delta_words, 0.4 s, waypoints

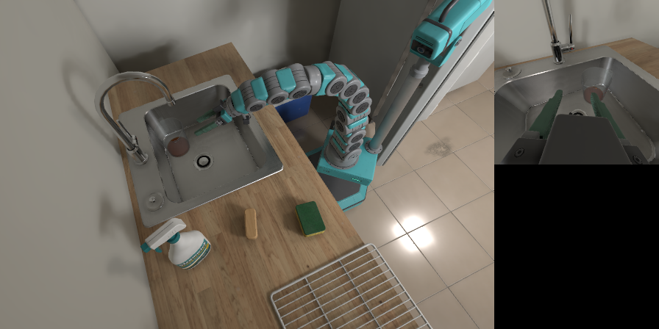R -238 745 594, -86 50 -7, 0 13 99, 56. Camera 983, -8 87 49, 100 9 0

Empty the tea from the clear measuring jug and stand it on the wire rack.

R left 121 down 45 away 106 tipaway 3 cw 2 tipright 4 close 23
